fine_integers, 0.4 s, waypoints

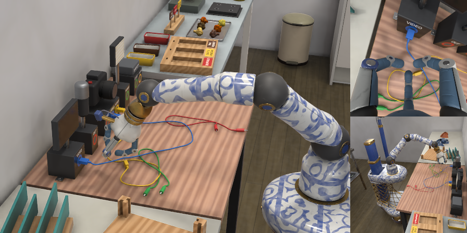R 682 139 84, 48 -6 -87, -18 -98 -3, 22, tips 0 -19 133, 17 10 133, -17 9 133. Base. Camera 176 1529 989, 20 -86 -47, -97 -24 3
68226,13908,8386,30085,-2832,7886,2220,0,-1917,13256,1652,967,13276,-1652,935,13305,0,0,0

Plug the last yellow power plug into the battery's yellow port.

67088,13347,8267,29870,-6839,5285,2240,0,-1910,13256,1665,951,13296,-1723,984,13287,-3,0,0
